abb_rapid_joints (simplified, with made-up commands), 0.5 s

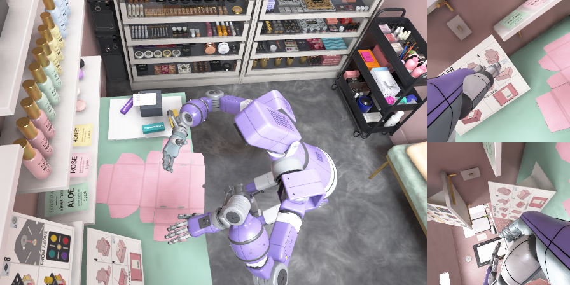R joints 83 46 -41 114 -54 25 -87, 515 -10 1144, -14 79 60, 68 52 -52, 96, tips 15 -12 123, 21 106 124, 4 106 125, -13 107 122. L joints 114 59 -33 117 76 -112 43, 472 273 1104, 0 0 -100, -100 0 0, 30, tips 55 -104 75, 26 -143 97, 5 -153 102, -17 -145 97. Torso joints 325. Base. Camera 566 588 2180, -17 -51 -84, -98 18 8
T_ROB_R: MoveAbsJ [83.3,45.8,-41.4,113.7,-54.5,25.0,-86.7], v10, fine, tool0;
T_ROB_R: g_MoveTo 96.0;
T_ROB_R: Set_thumb [15.0,-12.1,123.1];
T_ROB_R: Set_index [21.1,105.7,124.2];
T_ROB_R: Set_middle [4.0,106.3,125.3];
T_ROB_R: Set_ring [-12.5,106.7,121.6];
T_ROB_L: MoveAbsJ [114.1,59.3,-32.9,116.7,76.3,-112.4,43.5], v10, fine, tool0;
T_ROB_L: g_MoveTo 29.5;
T_ROB_L: Set_thumb [55.3,-103.6,74.6];
T_ROB_L: Set_index [26.3,-143.0,96.5];
T_ROB_L: Set_middle [4.7,-153.2,102.3];
T_ROB_L: Set_ring [-17.5,-144.9,97.3];
Set_torso [325.0];
Set_base [0.0,0.0,0.0];

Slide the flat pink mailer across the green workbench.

T_ROB_R: MoveAbsJ [76.9,40.8,-39.6,114.3,-30.4,-14.5,-62.4], v300, fine, tool0;
T_ROB_R: Set_thumb [14.9,-12.0,123.1];
T_ROB_L: MoveAbsJ [114.4,59.2,-32.9,116.6,76.3,-112.6,43.4], v10, fine, tool0;
T_ROB_L: g_MoveTo 29.2;
T_ROB_L: Set_thumb [55.6,-103.5,74.6];
T_ROB_L: Set_index [26.5,-143.7,96.6];
T_ROB_L: Set_middle [4.4,-152.7,102.4];
T_ROB_L: Set_ring [-17.4,-145.1,97.1];
Set_torso [323.6];
Set_base [0.0,-0.1,0.0];
